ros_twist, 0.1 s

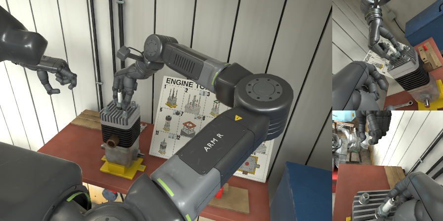R 486 -15 254, -23 14 -96, 52 85 0, 14, tips 15 27 124, 15 66 126, 6 44 69, -10 40 63, -22 40 56. L 468 163 262, 11 -36 -93, -29 88 -37, 17, tips 17 -24 106, 17 -69 108, 6 -44 74, -10 -40 66, -21 -39 59. Base. Camera -108 -326 633, 82 23 -52, 30 -95 5

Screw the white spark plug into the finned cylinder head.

right_twist: {linear: {x: 0.011, y: 0.008, z: 0.006}, angular: {x: 0.13, y: 0.26, z: 0.67}}
right_gripper: {position: 0.013}
right_thumb: {thumb_x: 0.000, thumb_y: 0.000, thumb_z: 0.000}
right_index: {index_x: 0.000, index_y: 0.000, index_z: 0.000}
right_middle: {middle_x: 0.003, middle_y: -0.004, middle_z: 0.014}
right_ring: {ring_x: 0.000, ring_y: 0.000, ring_z: 0.000}
right_little: {little_x: -0.002, little_y: 0.002, little_z: 0.014}
left_twist: {linear: {x: 0.000, y: 0.000, z: 0.000}, angular: {x: 0.00, y: 0.00, z: 0.00}}
left_gripper: {position: 0.017}
left_thumb: {thumb_x: 0.000, thumb_y: 0.000, thumb_z: 0.000}
left_index: {index_x: 0.000, index_y: 0.000, index_z: 0.000}
left_middle: {middle_x: 0.000, middle_y: 0.000, middle_z: 0.000}
left_ring: {ring_x: 0.000, ring_y: 0.000, ring_z: 0.000}
left_little: {little_x: 0.000, little_y: 0.000, little_z: 0.000}
cmd_vel: {linear: {x: 0.000, y: 0.000}, angular: {z: 0.00}}
